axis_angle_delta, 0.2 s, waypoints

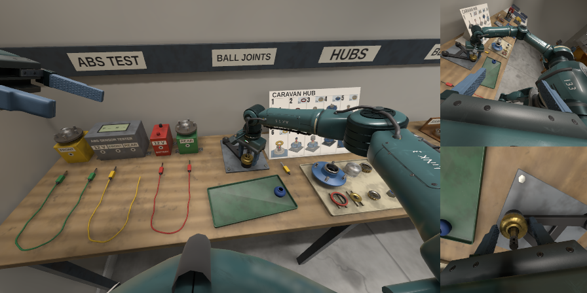R 572 -183 49, -1 1 -100, 80 60 0, 63. L 354 173 438, -5 -91 -40, -95 -8 30, 110. Base. Camera 113 -10 539, 74 -9 -66, -12 -99 0

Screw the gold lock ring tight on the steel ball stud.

right position: 0.0 0.0 0.0; rotation: 0.00 0.00 1.00 29.0
left position: 0.0 0.0 0.0
base: 0.0 0.0 0.0
